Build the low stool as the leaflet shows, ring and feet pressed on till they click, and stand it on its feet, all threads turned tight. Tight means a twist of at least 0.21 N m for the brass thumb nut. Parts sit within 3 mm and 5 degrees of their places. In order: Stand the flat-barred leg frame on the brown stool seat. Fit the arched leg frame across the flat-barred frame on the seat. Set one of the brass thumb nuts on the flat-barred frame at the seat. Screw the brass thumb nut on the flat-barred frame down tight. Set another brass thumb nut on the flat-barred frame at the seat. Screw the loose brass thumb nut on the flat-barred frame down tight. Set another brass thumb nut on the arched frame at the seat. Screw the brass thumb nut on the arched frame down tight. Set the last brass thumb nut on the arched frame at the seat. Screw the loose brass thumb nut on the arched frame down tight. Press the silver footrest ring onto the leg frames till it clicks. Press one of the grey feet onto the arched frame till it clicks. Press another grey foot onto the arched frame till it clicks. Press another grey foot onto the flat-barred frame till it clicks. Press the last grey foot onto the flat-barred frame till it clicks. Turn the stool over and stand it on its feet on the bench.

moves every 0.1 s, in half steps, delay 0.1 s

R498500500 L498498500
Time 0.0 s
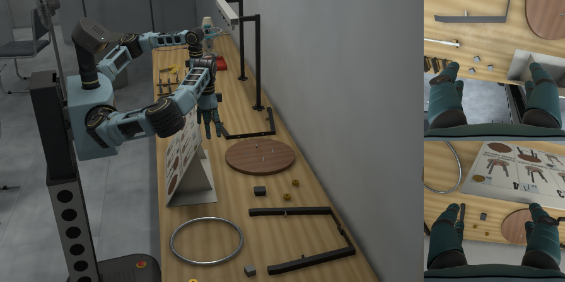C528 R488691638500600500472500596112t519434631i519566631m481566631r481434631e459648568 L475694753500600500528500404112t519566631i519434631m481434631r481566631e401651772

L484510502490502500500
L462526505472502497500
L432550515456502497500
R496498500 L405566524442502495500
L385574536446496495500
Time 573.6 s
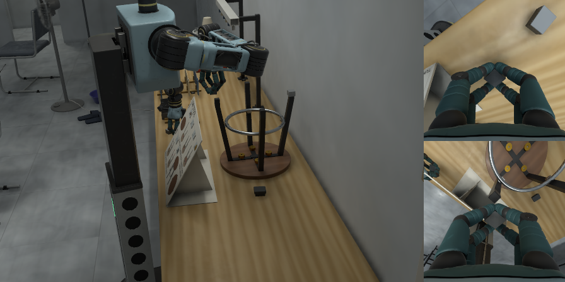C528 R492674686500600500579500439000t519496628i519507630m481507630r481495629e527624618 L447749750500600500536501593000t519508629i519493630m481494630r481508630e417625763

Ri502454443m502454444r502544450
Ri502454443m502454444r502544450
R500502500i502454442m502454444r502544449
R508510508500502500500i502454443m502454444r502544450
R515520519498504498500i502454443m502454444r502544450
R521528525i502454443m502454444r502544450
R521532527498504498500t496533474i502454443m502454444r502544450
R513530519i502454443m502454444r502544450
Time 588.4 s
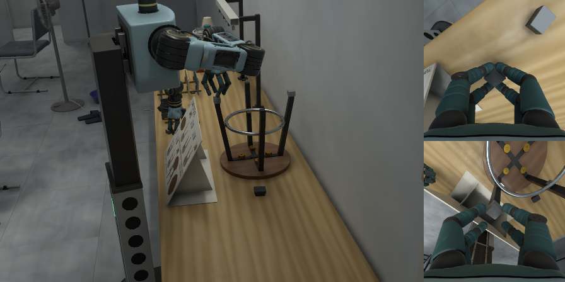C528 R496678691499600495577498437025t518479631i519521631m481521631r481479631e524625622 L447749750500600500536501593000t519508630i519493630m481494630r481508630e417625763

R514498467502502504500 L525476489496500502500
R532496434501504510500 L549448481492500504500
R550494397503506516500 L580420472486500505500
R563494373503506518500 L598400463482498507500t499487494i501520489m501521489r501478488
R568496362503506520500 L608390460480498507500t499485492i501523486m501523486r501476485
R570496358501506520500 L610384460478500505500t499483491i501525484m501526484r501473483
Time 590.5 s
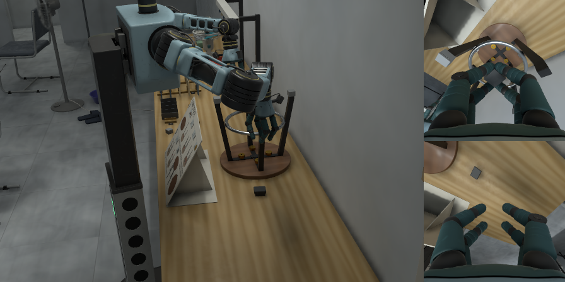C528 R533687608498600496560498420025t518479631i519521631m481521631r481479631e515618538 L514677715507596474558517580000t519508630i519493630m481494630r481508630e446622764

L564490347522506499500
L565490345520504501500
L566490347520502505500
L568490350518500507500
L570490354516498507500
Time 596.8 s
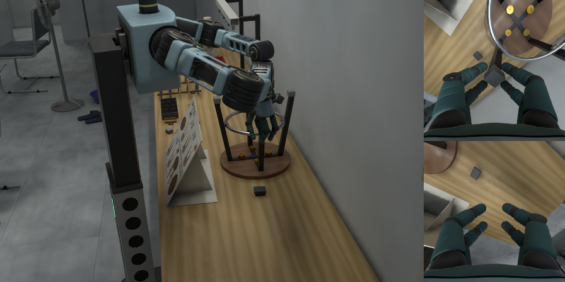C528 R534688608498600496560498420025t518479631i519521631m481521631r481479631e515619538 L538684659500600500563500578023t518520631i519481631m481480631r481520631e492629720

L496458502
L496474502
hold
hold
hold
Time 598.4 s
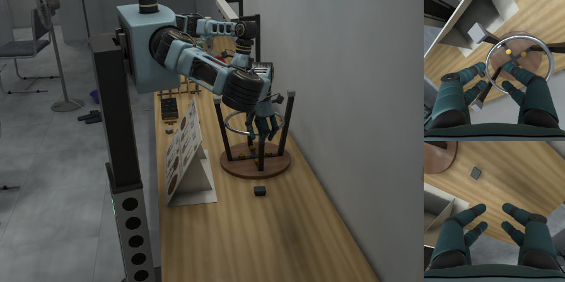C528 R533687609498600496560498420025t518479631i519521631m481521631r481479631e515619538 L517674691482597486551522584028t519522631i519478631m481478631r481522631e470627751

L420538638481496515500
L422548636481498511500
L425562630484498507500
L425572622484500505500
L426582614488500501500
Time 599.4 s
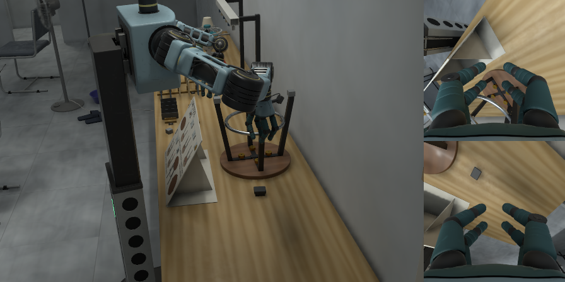C528 R533687609498600496560497420025t518479631i519521631m481521631r481479631e515619538 L486702741475590464545544578028t519522631i519478631m481478631r481522631e431622765

L408606575513486489500
L404604571517484489500
L400600569521480487500
L394598564523478489500
L388594562527474489500
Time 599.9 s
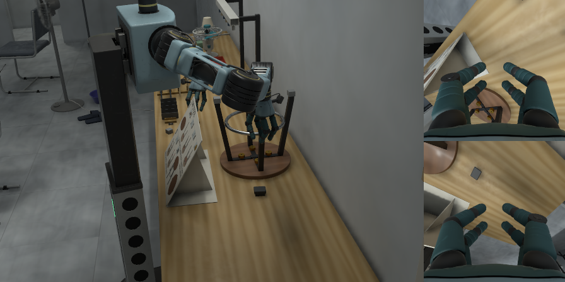C528 R533687609498600496560497420025t518479631i519521631m481521631r481479631e515619538 L470722755484594469540535585028t519522631i519478631m481478631r481522631e421620765

L385590558531470490500
L379584557535468488500
L377580553537466488500
L383570548535466490500
L400558541531470492500
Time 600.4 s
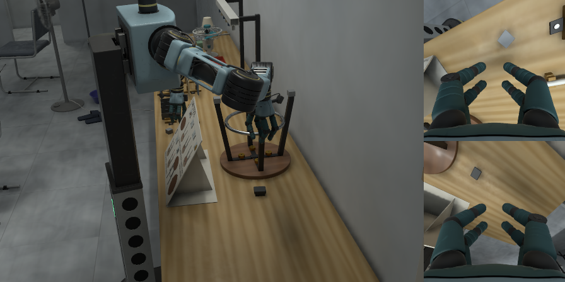C528 R533687609498600496560497420025t518479631i519521631m481521631r481479631e516619538 L445742769496599489521512597028t519522631i519478631m481478631r481522631e416618764

L433536524520478493500
L463518512
hold
hold
hold
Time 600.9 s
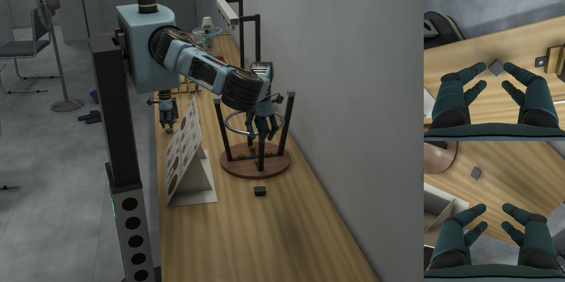C528 R533687609498600495560497420025t518479631i519521631m481521631r481479631e516619538 L434748773501600500509500600028t519522631i519478631m481478631r481522631e414620763

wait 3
L500500496
hold
L500498496
hold
L500498498
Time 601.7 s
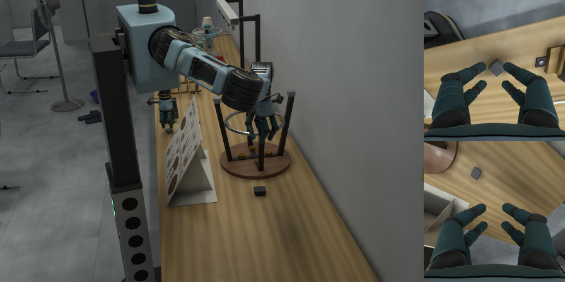C528 R533687609498600495560497420025t518479631i519521631m481521631r481479631e516619538 L434748773501600500509500600028t519522631i519478631m481478631r481522631e414620763

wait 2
L500516500
L502532502t500497500i500503500m500503500r500497500
L502546504500502502500t500495499i500507498m500508498r500493498
L502548506t500496500i500504500m500504500r500497500
L500536506t500496501i500503501m500504501r500497501
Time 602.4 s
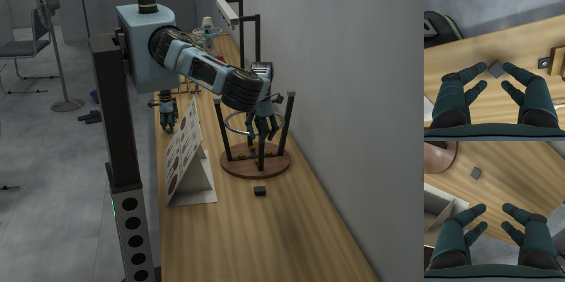C528 R533687609498600495560497420025t518479631i519521631m481521631r481479631e516619538 L435752773500600500509500600023t519520631i519481630m481480631r481520630e415624763

Lt500497501i500502501m500503501r500498501
L498506500502500500500t500496501i500503501m500504501r500497501
Lt500495500i500505500m500505500r500496500
Lt500494500i500505500m500506500r500495500
Lt500494500i500505500m500506500r500495500
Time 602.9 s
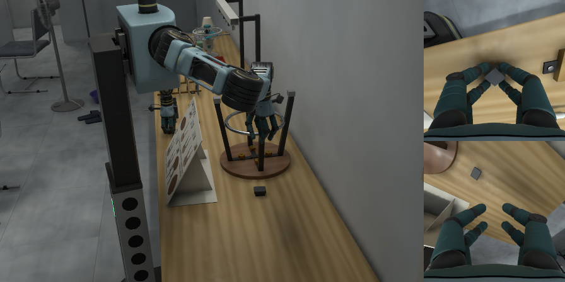C528 R533687609498600495560497420025t518479631i519521631m481521631r481479631e516619538 L435757774500600500510500600013t519514632i519485631m481486631r481515631e417629761

Lt500494500i500505500m500506500r500495500
Lt500494500i500505500m500506500r500495500
Lt500498499i500502499m500503499r500498499
Lt500491495i500514493m500514493r500487494
Lt500484491i500525486m500525485r500476487
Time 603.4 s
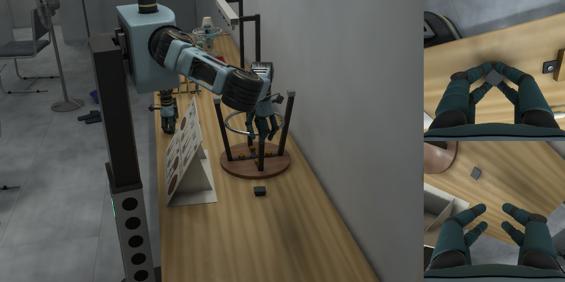C528 R533687609498600495560497420025t518479631i519521631m481521631r481479631e516619538 L435757774500600500510500600003t519508632i519489632m481491632r481511632e417628761

Lt500480488i500530481m500531479r500470481
L500492500t499487493i500520489m500522487r500478488
L500482500t498490495i500518491
L500462498i500518490m500520488
L502448496m500521487
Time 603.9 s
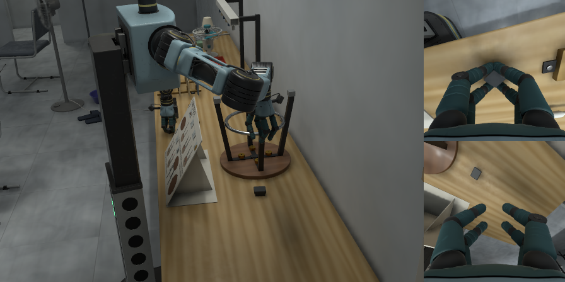C528 R533687609498600495560497420025t518479631i519521631m481521631r481479631e516619538 L435756774500600500510500600000t520504629i519493630m481493631r481509631e416628762

L525436487498504500500
L553430477496506500500t498488494i500521488m500524485r500475485
L584420467492510500500t498486493i500523486m500527483r500473483
L604412460490512501500t498485491i500526483m500529480r500470480
L617402454490512501500m501528481
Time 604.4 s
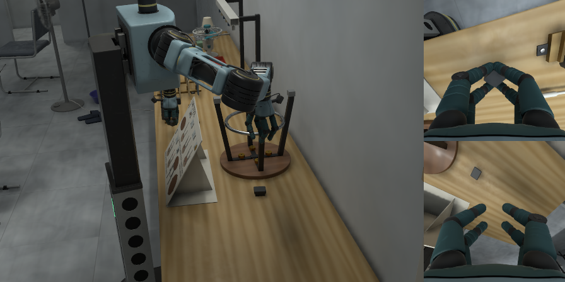C528 R533687609498600495560497420025t518479631i519521631m481521631r481479631e516619538 L442744772500600499512501599000t520504629i519493630m481494630r481509630e414618764

L621398453488512501500r501471482
L621394453488512499500i501525484m501528481
L619394452486512499500
L619392452486512499500
L619392452486512501500
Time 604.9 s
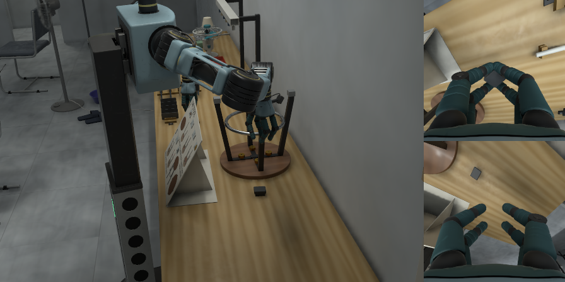C528 R533687609498600495560497420025t518479631i519521631m481521631r481479631e516619538 L465724763499600492520509598000t520504629i519494630m481494630r481509630e415612765

L619392452486512501500
L617390452486512501500t497486493i501525484m501529481r501471481
L617390452486512499500e554522505
L617390452488514499500
L617390450490514499500
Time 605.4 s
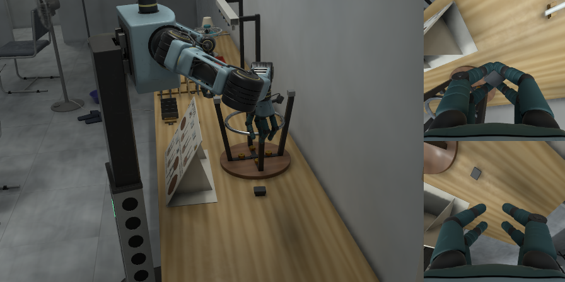C528 R533687609498600495560497420025t518479631i519521631m481521631r481479631e516619538 L489703754497599483528517595000t520504629i519494630m481494630r481509630e421615766

L617392446492516498500i501525484m501529480r501471480
L617396444494518498500i501525484m501529480r501471480
L620400438500520496500i501524485m501529481r501471481
L620412430508526494500i501524485m501529481r501471481
L618424424521532491500t498491496i502517491m502522487r502478487
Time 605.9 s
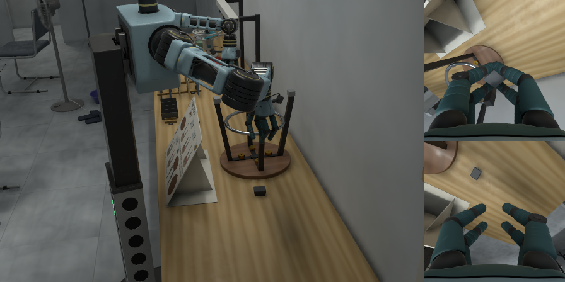C528 R533687609498600495560497420025t518479631i519521631m481521631r481479631e516618538 L512682744495598479539521590000t520504629i519494629m481494630r481509630e439621765

L602452423531536488500t498490495i502519489m502524485r502476486
L580478428537536488500t498488493i502522487m502526482r502473483
L549496449529526490500t498485492i502525485m502529480r502471481
Lt498487493i502522487m502527483r502473483
Lt498491496i502516491m502521488r502478488
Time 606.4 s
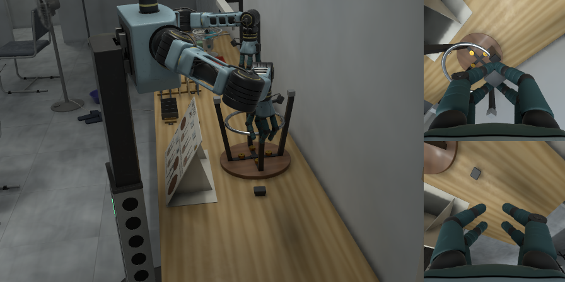C528 R534688608498600495560497420025t518479631i519521631m481521631r481479631e515618538 L532673730498600497559503581000t520505630i519494630m481494630r481509630e461623758

L498500500502502498500i502517491m502521488r502478488
Li502517491m502521488r502478488
Li502517491m502521487r502477487
Li502517491m502521487r502477487
Li502517491m502521487r502477487
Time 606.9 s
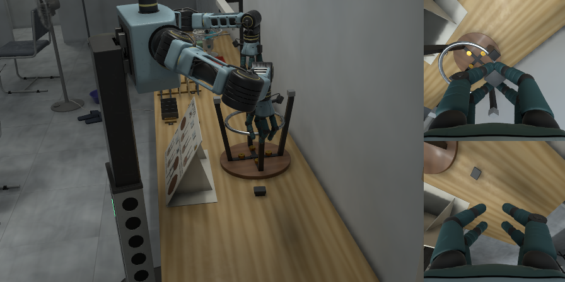C528 R533687609498600495560497420025t518479631i519521631m481521631r481479631e515618538 L533673729500600500561500579000t520505630i519494630m481494630r481509630e462623757

Li502517491m502521487r502477487
Li502517491m502521487r502477487
Li502517491m502521488r502477487
Li502517491m502521488r502477487
Li502517491m502521488r502477487
Lt497490495i502516491m502521487r502477486
L496498500i502516491m502521487r502477486
Li502516491m502521487r502477486
L496500502t498490495i503517491m502522487r502478487
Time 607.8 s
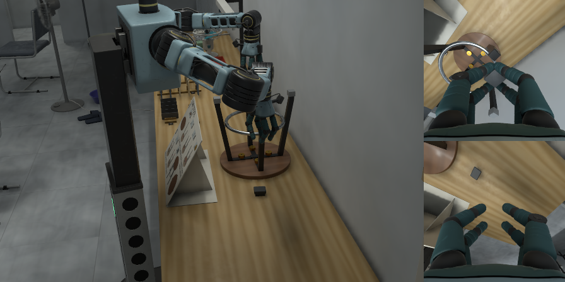C528 R533687609498600496560497420025t518479631i519521631m481521631r481479631e515618538 L533673729500600500561500579000t519506630i519493630m481493630r481509630e462623757

Li503517491m502522487r502478487
Li503517491m502522487r502478487
Li503517491m502522487r502478487
Li503517491m502522487r502478487
L492504502t498482490i502528482m502532477r502468477
L481514509498504498500t498474483i502537470m502540465r502460465
L471524516498506496500t498474482i502538469m502541463r502459463
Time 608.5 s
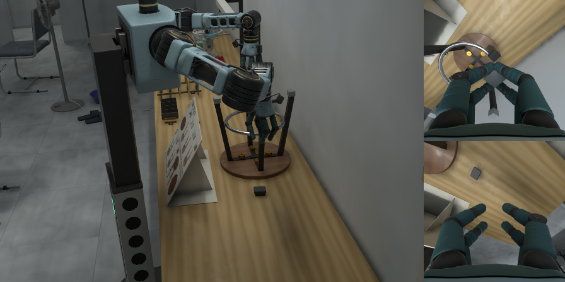C528 R533687609498600496560497420025t518479631i519521631m481521631r481479631e515618538 L533674729500600500561500579000t519505630i519494630m481493630r481508630e462623757

L467532520496506496500i502537469m502541463r502459463
L471534518496504496500i502537469m502541463r502459463
L479532511t497476484i502537469m502541463r502459463
L490528503i502537468m502541463r502459463
L496522500t497477484i502537468m502541463r502459463
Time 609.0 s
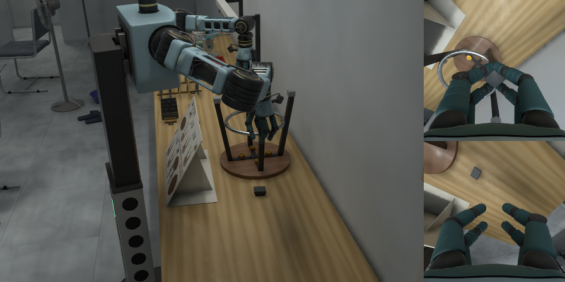C528 R533687609498600496560497420025t518479631i519521631m481521631r481479631e515618538 L528680733502600498563500577000t520504629i519494630m481494630r481508630e455624760

L498516500i502537469m502541463r502459463
Li502537469m502541463r502459463
Li502537469m502540463r502459463
Li502537469m502540463r502459463
Li502537469m502540463r502459463
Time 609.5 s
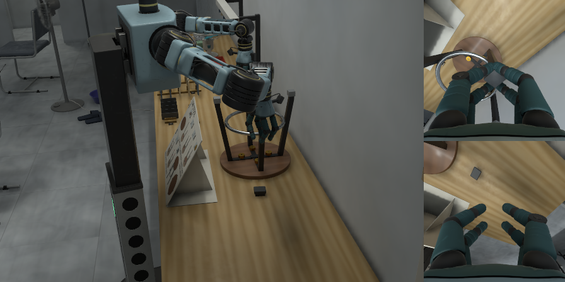C528 R533687609498600496560497420025t518479631i519521631m481521631r481479631e515618538 L528683733502600498563500577000t520504629i519494629m481494630r481508630e454625760

Li502537469m502540463r502459463
Li502537469m502540464r502459463
L498500498i502537469m502540464r502459463
L498504498i502537469m502540464r502459463
L498510498i502537469m502540464r502459463
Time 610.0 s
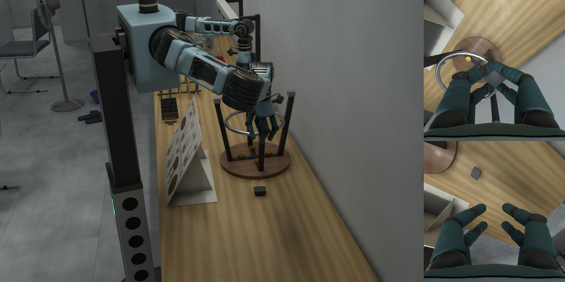C528 R533687609498600496560497420025t518479631i519521631m481521631r481479631e515618538 L528683733502600498563500577000t520504629i519494629m481495630r481508629e454625760

L496514500t496476484i502537469m502540464r502460463
L496516500i502537469m502540464r502460463
L496516500t496474482i502539465m502541460r502458460
L496516500i502539465m502541460r502458460
L496518500t496471478i502542459m502544454r502456454
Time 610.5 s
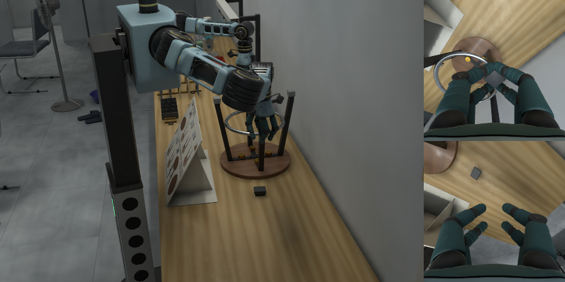C528 R533687608498600496560497420025t518479631i519521631m481521631r481479631e515618538 L528685733502600498563500577000t520505630i519494629m481495629r481507629e454626760

L498520500t496467473i502544452m501545448r501454447
Lt496465471i502545448m501546444r501454443
Lt498464467i500545446m500546445r500454447
Lt498465468
hold
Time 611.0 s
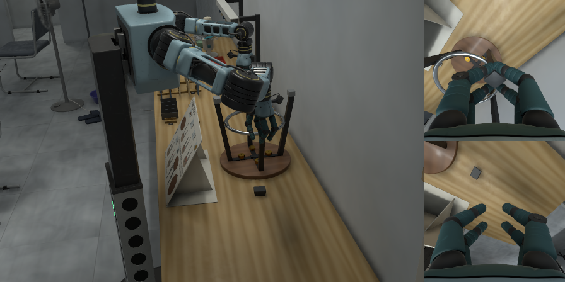C528 R533687608498600496560497420025t518479631i519521631m481521631r481479631e516618538 L528686733503600498563499577000t521503628i519494629m481495629r481507629e454626760

Lt496468471
Lt494471475m500545446
L496512502
L496504502
L496502502t495473477i500543453m500543453r500456454
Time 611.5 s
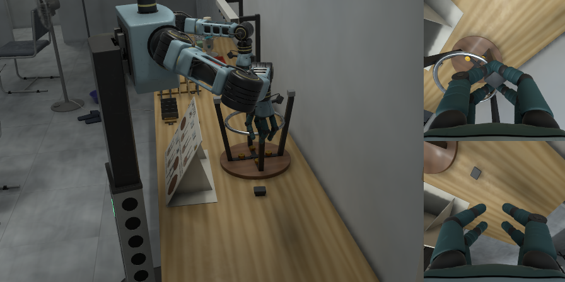C528 R533687608498600496560498420025t518479631i519521631m481521631r481479631e516619538 L528686733503600497563500577000t523500626i519494629m481496629r481507629e454627760

Lt495488491i500528479m500528479r500470479
L496502500t496508502i500501498m500500498r500498498
L496502500t496517505i500489502m500488502r500509502
Lt495519505i500487502m500486502r500510502
Lt495519504i500486502m500486502r500509502
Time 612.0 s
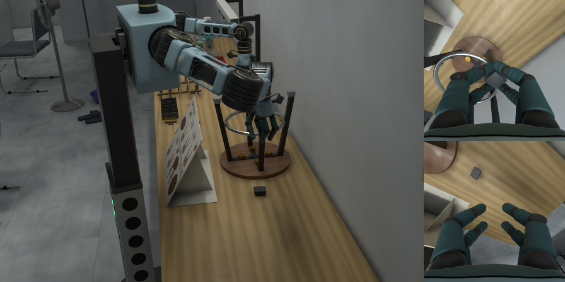C528 R533687608498600496559497420025t518479631i519521631m481521631r481479631e516618538 L528686733503600497563500578000t523504627i519493629m481492629r481511630e454626760

Lt498508501i500494501m500493501r500506501
Lt499500500i500499500m500499500r500501500
L496494500t500499500i500499500m500499500r500501500
L496486500t500499500m500500501
L498472500t501502500i500497500m500498500r500502500
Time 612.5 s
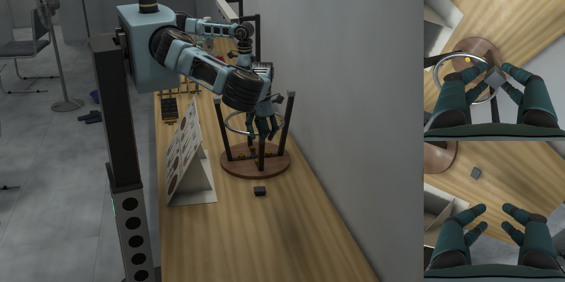C528 R533687609498600496560497420025t518479631i519521631m481521631r481479631e515618538 L528686733502600498563500577022t518519631i519481631m481481631r481519631e454626760

L500456500i500498500
L498454500
L498466500
hold
hold
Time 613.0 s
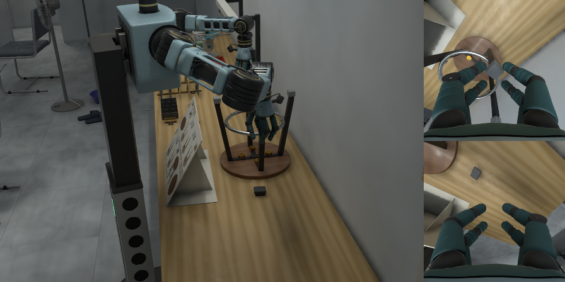C528 R533687609498600496560497420025t518479631i519521631m481521631r481479631e515618538 L528679733502600498563500577026t519521631i519479631m481479631r481521631e454624760

hold
L498500498
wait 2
R502496500502518506500t500490500i500510500m500510500r500490500 L492484500490488505500t500510500i500490500m500490500r500510500
R506494502503536514500 L486468501479474513500
R512490503505554522500i500509500m500509500r500491500 L480452503467458520500m500491500
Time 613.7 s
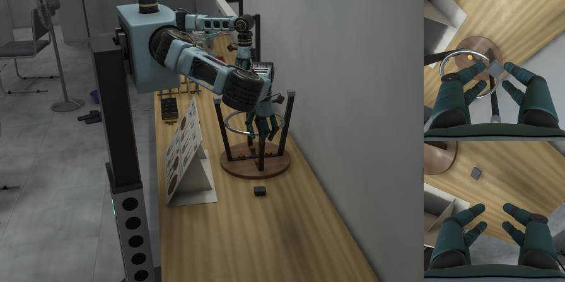C528 R534687609497600496556499417034t518475631i519524631m481524631r481476631e515618538 L527677733501600496561503579034t519526631i519475631m481475631r481525631e454624760

R516488505504566528500t500497500 L478444501456448528500
R518488503502574532500 L478444501452444531500
R518486505500576534500 L478448499450442533500
R516486503496576536500 L480454499448444533500
R516486505494576536500 L480460497448444535500
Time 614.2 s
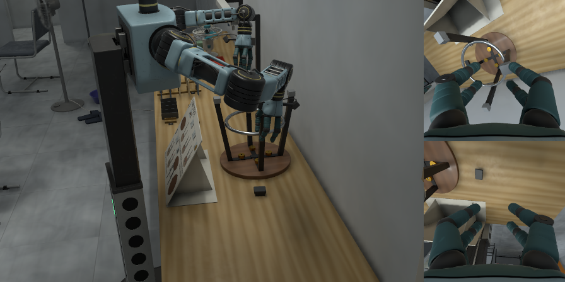C528 R537685610476597504512507401045t518469631i519531631m481531631r481469631e516619539 L523667732489593465526537589046t519531631i519469631m481469631r481531631e453623761

R516488505494576538500 L484466495448444535500
R518488503492576538500 L484470495448446537500
R518488503490574538500 L488476493448446539500
R516488503488574539500 L488480493448446539500
R516488503486572539500 L490486493450446541500
